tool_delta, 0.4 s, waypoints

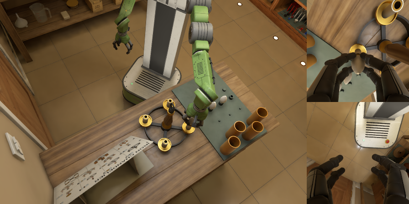R -106 1327 1139, -1 100 0, 92 1 -39, 70, tips 18 -43 147, 18 43 147, -18 43 147, -18 -43 147. L 274 1051 474, 0 100 -1, -94 0 34, 8, tips 19 12 146, 18 -12 147, -18 -12 146, -18 13 146. Base. Camera 2029, 7 88 48, 100 -8 0

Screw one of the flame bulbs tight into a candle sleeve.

R500500500500500500501t500500500i500500500m500500500r500500500 L499500499500499520503t500501500i500498500m500498500r500502500 B500500500
